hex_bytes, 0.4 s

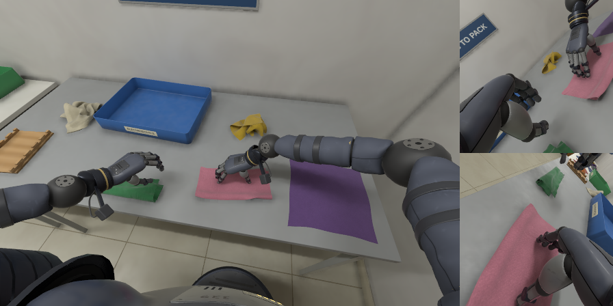R 16 624 351, -1 100 0, -100 -1 5, 96, tips 15 -10 124, 21 104 125, 4 104 125, -13 105 122, -27 100 105. L -243 515 314, 27 91 32, -58 42 -70, 35, tips 15 -22 124, 21 -72 125, 4 -72 125, -13 -72 122, -28 -74 109. Base. Head 10 52. Camera 643, 0 79 61, 100 0 0

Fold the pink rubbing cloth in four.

80180381A800800800000800800800800800800800800800800800800800800800800800800800800800A13800800800800800800800800800800800800800800800800800800800800
